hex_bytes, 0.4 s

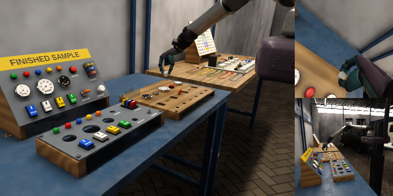R 110 271 1211, 0 100 0, -82 0 58, 20, tips 15 28 124, 24 62 125, 6 63 125, -9 40 59, -21 40 53. Base. Camera 335, 1 33 94, 100 -4 0

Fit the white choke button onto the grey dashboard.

C1462A796800800800F4A80C8267F37FE7EF7FC8017F18037FA80B7F37FC80B7F3800800800
